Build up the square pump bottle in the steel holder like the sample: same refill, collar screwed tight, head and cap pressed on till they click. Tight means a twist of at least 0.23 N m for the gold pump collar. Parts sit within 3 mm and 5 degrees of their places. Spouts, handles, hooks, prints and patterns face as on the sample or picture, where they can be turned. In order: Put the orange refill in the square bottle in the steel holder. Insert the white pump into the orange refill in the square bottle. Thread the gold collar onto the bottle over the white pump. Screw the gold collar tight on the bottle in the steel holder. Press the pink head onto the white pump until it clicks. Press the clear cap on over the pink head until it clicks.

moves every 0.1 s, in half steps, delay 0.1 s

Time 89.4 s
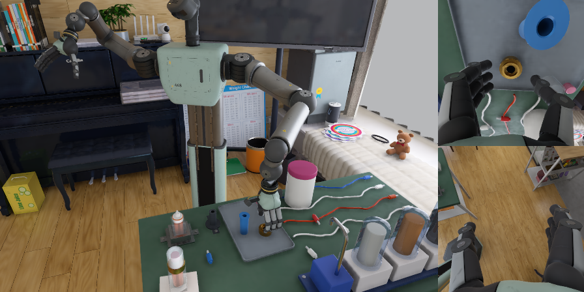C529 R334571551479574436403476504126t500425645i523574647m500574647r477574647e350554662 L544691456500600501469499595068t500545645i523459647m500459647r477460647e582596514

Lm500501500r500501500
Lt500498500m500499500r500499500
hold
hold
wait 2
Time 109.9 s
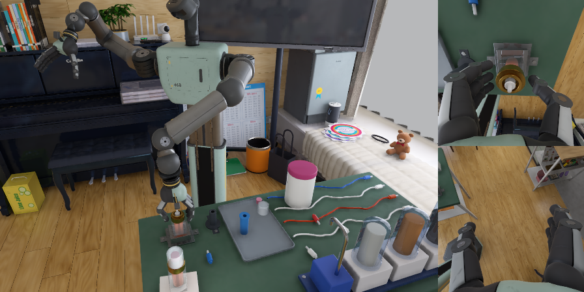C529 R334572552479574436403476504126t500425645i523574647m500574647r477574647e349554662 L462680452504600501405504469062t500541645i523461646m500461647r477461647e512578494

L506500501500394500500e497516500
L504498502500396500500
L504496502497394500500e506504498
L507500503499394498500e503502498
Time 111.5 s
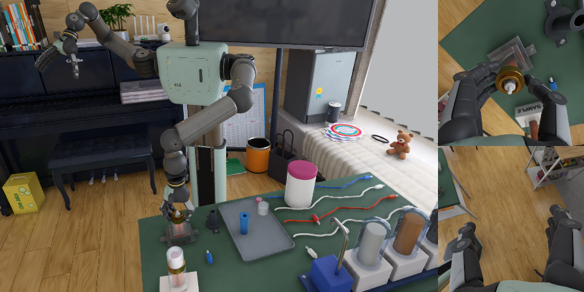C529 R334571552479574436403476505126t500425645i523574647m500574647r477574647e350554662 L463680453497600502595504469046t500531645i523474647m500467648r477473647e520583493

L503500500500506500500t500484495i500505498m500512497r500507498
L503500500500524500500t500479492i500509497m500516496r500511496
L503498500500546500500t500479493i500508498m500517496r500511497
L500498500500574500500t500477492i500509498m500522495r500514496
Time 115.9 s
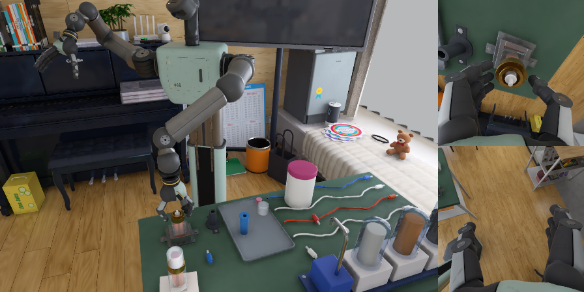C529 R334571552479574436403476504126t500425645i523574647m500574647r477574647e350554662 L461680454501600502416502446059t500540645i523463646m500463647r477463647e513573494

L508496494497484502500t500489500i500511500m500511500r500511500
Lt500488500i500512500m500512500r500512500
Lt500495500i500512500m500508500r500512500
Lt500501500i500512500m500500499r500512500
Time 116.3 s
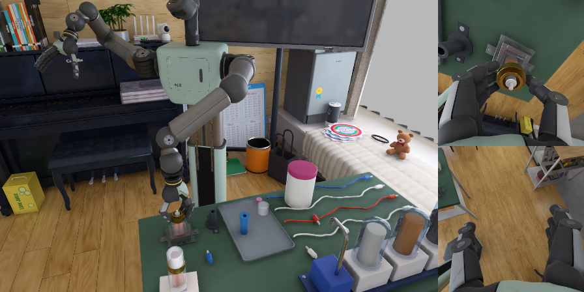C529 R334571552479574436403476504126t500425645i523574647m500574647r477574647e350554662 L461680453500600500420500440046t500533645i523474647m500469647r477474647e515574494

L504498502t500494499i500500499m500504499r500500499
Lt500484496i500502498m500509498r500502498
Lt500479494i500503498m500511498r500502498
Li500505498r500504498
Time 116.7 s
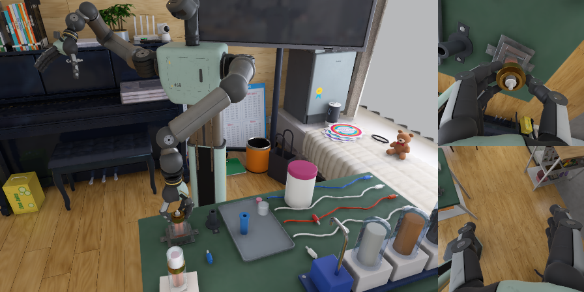C529 R334571552479574436403476504126t500425645i523574647m500574647r477574647e350554662 L461680453500600500420500440045t500531645i523476646m500468647r477479646e515573494

Li500508498m500514497r500505498
L502498503500502500500t500482495i500509498m500516497r500507498
L502498503501514502500t500481494m500517496
L501498502501528502500t500480494i500510497
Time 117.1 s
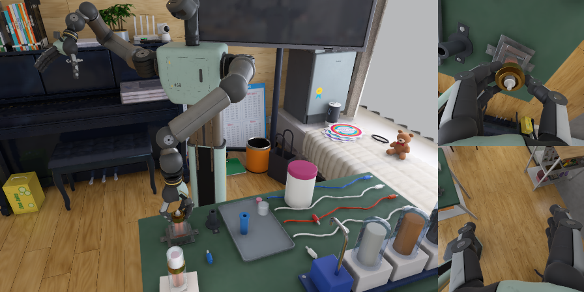C529 R334572552479574436403476504126t500425645i523574647m500574647r477574647e350554662 L461680453500600501418500443044t500530645i523476646m500468647r477479645e515573494

L503498500500536500500t500477493i500511497m500518496r500508498
L504498502498542501500t500475491i500513496m500519495
L504498502498542501500t500474491m500520495
L506498501500538500500i500515496
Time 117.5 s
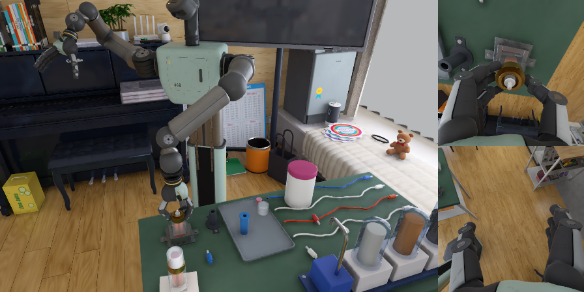C529 R334572552479574436403476504126t500425645i523574647m500574647r477574647e350554662 L461680454500600501407500463044t500530645i523475646m500468647r477483645e514572494

L504498499500526500500r500502499
hold
Li500517495
hold
Lt500481495i500513497m500515497
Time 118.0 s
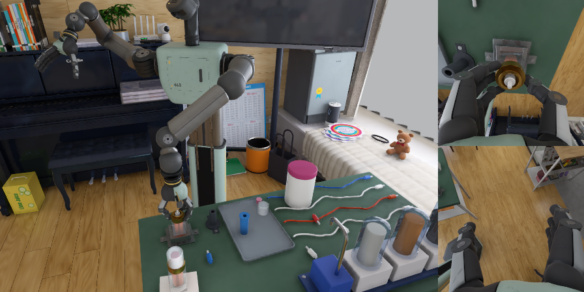C529 R334572552479574436403476504126t500425645i523574647m500574647r477574647e350554662 L461680454500600501404500472043t500530644i523474647m500469647r477485645e513571494

Lt500493499i500505499m500505499r500500499
Lt500501500i500499500m500499500r500499500
hold
Lt500501500m500499500
Li500499500m500499500r500498501
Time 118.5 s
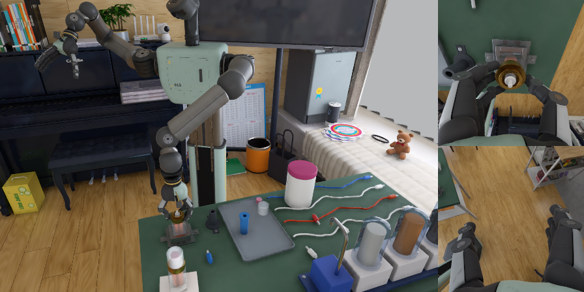C529 R334572552479574436403476504126t500425645i523574647m500574647r477574647e350554662 L461680454500600501403500475047t500532645i523471647m500467647r477485644e513571494

Lt500502500i500498500m500497500r500495501
Lt500507500i500492500m500493500r500486502
Lt500512500i500490500m500490500r500476502
Lt500510500i500490500r500471501
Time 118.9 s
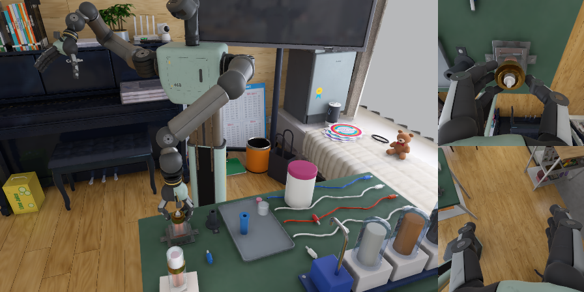C529 R334572552479574436403476504126t500425645i523574647m500574647r477574647e350554662 L461680453500600501403500476055t500535645i523467647m500463647r477478646e513571494

Lt500506500m500496500r500484500
Lt500502500m500500499r500495500
Lm500502500
hold
hold
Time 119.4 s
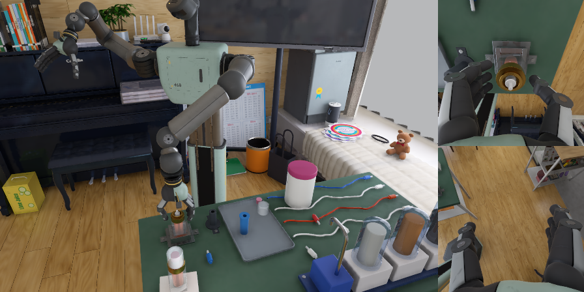C529 R334572552479574436403476504126t500425645i523574647m500574647r477574647e350554662 L461680453500600501403500477066t500542645i523459647m500458647r477459647e513571494

Lm500501500
L504498502
L505486504500498500500
L512474506500492500500t500498500i500502500m500502500r500502500
L530460515500476500500t500495500i500505500m500505500r500505500
L550456526500458500500t500491500i500509500m500508500r500509500
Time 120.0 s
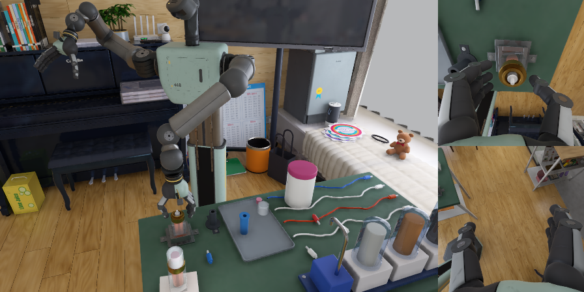C529 R334572552479574436403476504126t500425645i523574647m500574647r477574647e350554662 L463676454500600501404500472064t500542645i523460647m500460647r477460647e515569494

L562462533500446500500t500489500i500511500m500511500r500511500
L568476538500440500500t500488500i500512500m500512500r500512500
L574488539500438500500t500496499i500500499m500501500r500500499
L574496539500438500500t500491498i500502499m500502499r500502499
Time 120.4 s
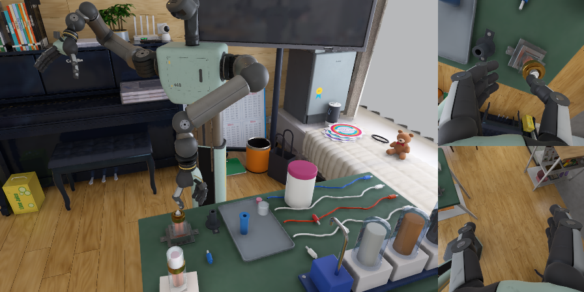C529 R334572552479574436403476504126t500425645i523574647m500574647r477574647e350554662 L476669461500600500424500436045t500534645i523472647m500471647r477472647e532564494

L570500537502438499500t500491498i500504499m500503499r500503499
L568504538502438499500t500499500i500501500m500502500r500501501
L568506538500438500500t500498501i500504501m500504501r500503501
L569508540500438500500t500496500i500502500m500502500r500502500
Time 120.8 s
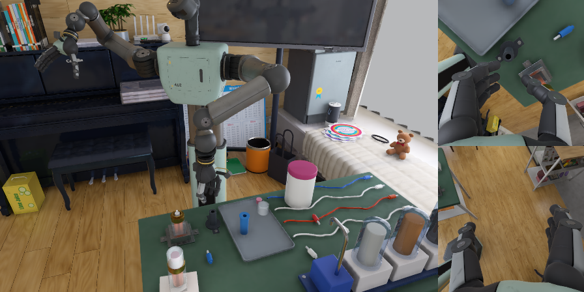C529 R334572552479574436403476504126t500425645i523574647m500574647r477574647e350554662 L493670470499600500467499406038t500529644i523473646m500473647r477472647e554567497

L569512540500438500500t500485496i500508498m500508498r500507498
L570514537502438499500t500499500i500501500m500502500r500502500
L571516538502438499500t500495499i500504500m500504500r500504500
L567516536500440500500t500506502i500498501m500498501r500499501e559512532
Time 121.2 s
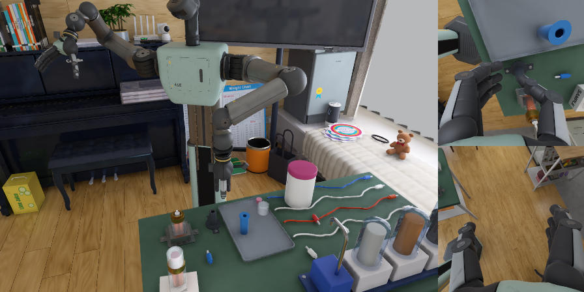C529 R334571552479574436403476504126t500425645i523574647m500574647r477574647e350554662 L506672477500600500508500400026t500522643i523477646m500477646r477476646e566570502

L568520538500438500500e560512536
L568522538500438500500e559516539
L568524538500438500500e553518541
L569526540499438498500
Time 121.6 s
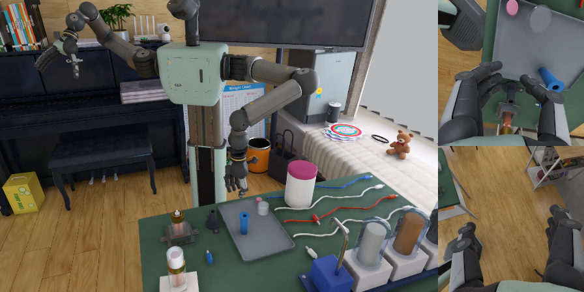C529 R334571552479574436403476504126t500425645i523574647m500574647r477574647e350554662 L522678486499600499558500418032t500526645i523476646m500476647r477476646e583574512

L568530538500440497500
L567534536500440500500
L564540536500442500500
L560542534500446500500
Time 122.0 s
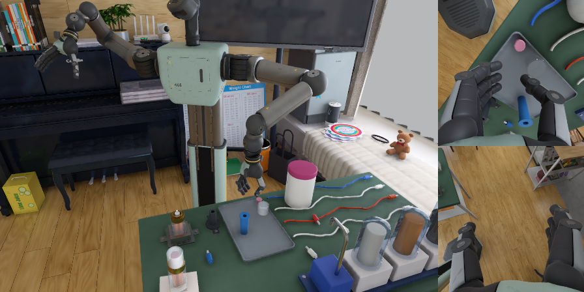C529 R334571552479574436403476504126t500425645i523574647m500574647r477574647e350554662 L535685493500600499585500448032t500526645i523476646m500476647r477476646e592578520

L542534525500462500500
L525524514500478500500
L509512506
hold
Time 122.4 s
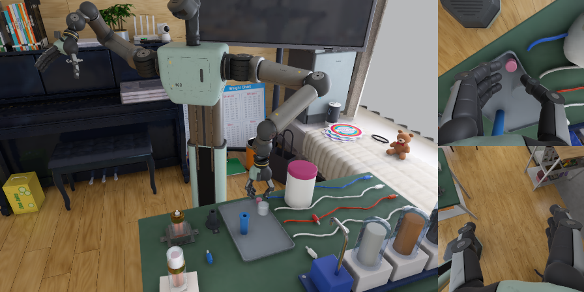C529 R334571552479574436403476504126t500425645i523574647m500574647r477574647e350554662 L543691497500600500596500471032t500526645i523476646m500476647r477476646e598581528

hold
L501498502500500500500
hold
hold
hold
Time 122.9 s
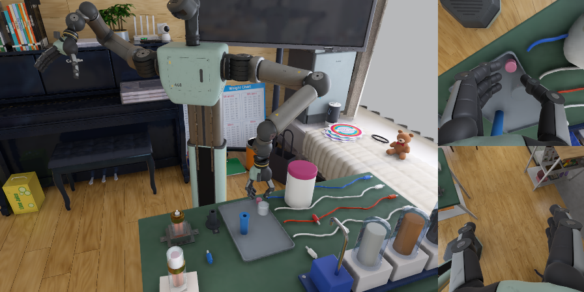C529 R334571552479574436403476504126t500425645i523574647m500574647r477574647e350554662 L543692497500600500596500471032t500526645i523476646m500476647r477476646e598582528

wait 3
L500500503
L498500504
hold
hold
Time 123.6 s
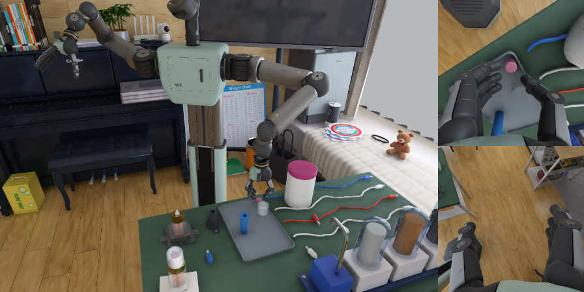C529 R334571552479574436403476504126t500425645i523574647m500574647r477574647e350554662 L543692497500600500596500471032t500526645i523476646m500476647r477476646e598582528

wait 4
L501508502
L501518502
L502530503
L501534502t500499500i500501500m500502500r500501500
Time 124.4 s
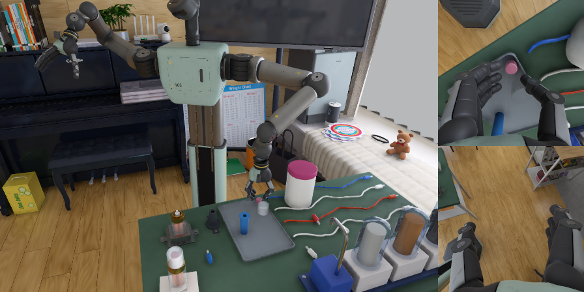C529 R334571552479574436403476504126t500425645i523574647m500574647r477574647e350554662 L542695498500600500596500471032t500526645i523476646m500476647r477476646e597583527

L501530502t500495500i500504500m500505500r500505500
L501518502e494500492
L501510502i500504500m500505500r500505500
Lt500495500i500504500m500505500r500505500
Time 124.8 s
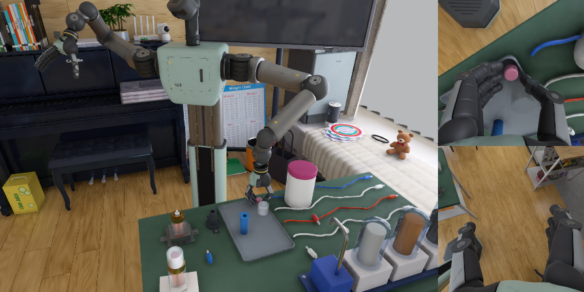C529 R334571552479574436403476504126t500425645i523574647m500574647r477574647e350554662 L543699498500600500596499471028t500525645i523478646m500479647r477479646e596584525

Lm500505500r500505500
Li500504501m500505500r500505500
L500510503500500503500t500495500m500505500r500505500
Li500504501m500505500r500505500
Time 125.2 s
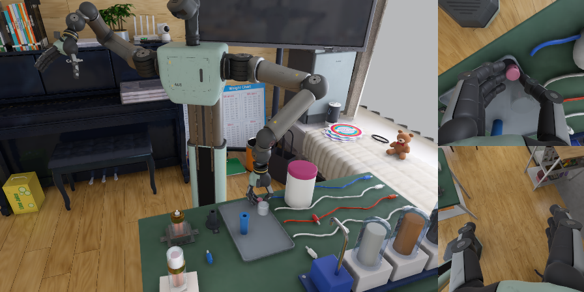C529 R334571552479574436403476504126t500425645i523574647m500574647r477574647e350554662 L543699497501600499596499472021t500524645i523481646m500485647r477485646e595584525

Lt500495500i500504500m500505500r500505500
Lt500499500i500505500m500501500r500505500
Li500505500r500505500
Li500505500m500500499r500505500
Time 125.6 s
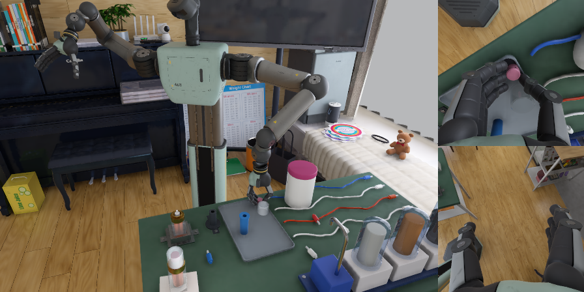C529 R334571552479574436403476504126t500425645i523574647m500574647r477574647e350554662 L543699497501600499596498472019t500523645i523485647m500487648r477490647e595584525

Li500505500r500504500
L500498503t500500501i500505500r500503500
L498484501502498503500i500505500
L486460490501494502500t500499500i500501500m500501500
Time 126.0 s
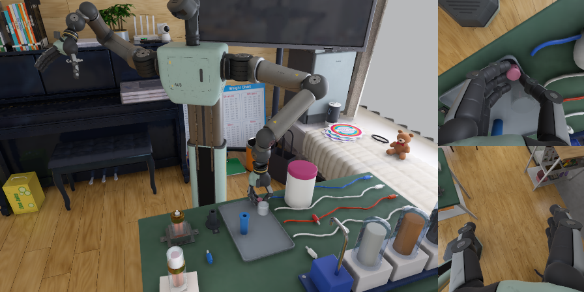C529 R334572552479574436403476504126t500425645i523574647m500574647r477574647e350554662 L542699498501600499596499472020t500524645i523491647m500486647r477495647e595584525

L467442481500488503500t500494498i500501499m500503499r500502499
L446440472501480502500t500490496i500502498m500505498r500503498
L428446460501474502500t500489496i500504498m500505498r500504498
L421454453500470500500t500491497m500506498
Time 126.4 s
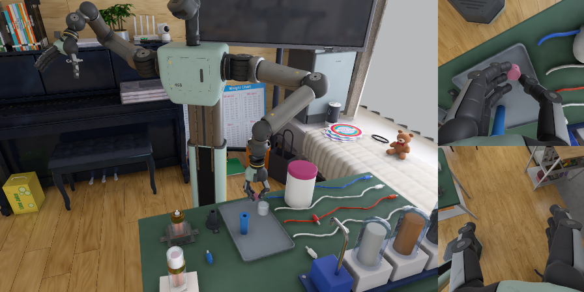C529 R335571552479574436403476504126t500425645i523574647m500574647r477574647e350554662 L536689493500600500598500481017t500522645i523492647m500487647r477497646e593581522

L420460451500468500500i500506498m500507498r500503499e437482441
L420462451501468502500e432484445
L421464453501470502500e431488450
L418466452500470503500e426486454
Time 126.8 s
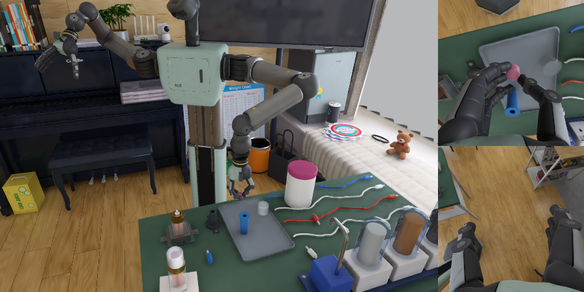C529 R334571551479574436403476504126t500425645i523574647m500574647r477574647e350554662 L516678481499600501600501507016t500520644i523492647m500486647r477500644e575577507

L420470451498468501500e426488457
L418472450498468501500e418476460
L418476452501468502500e412476464
L416474449500468503500
